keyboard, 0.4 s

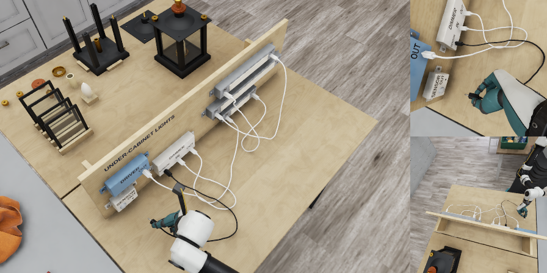R -141 971 360, -82 57 1, 47 67 58, 2, tips 16 33 124, 16 56 125, 6 45 63, -10 43 56, -22 42 51. Base. Camera 1058, 0 82 57, 100 0 0

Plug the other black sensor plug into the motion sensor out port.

> a43 f22 w52 k2 e5 x2 thumb 1 5 -2 index 1 -4 -1
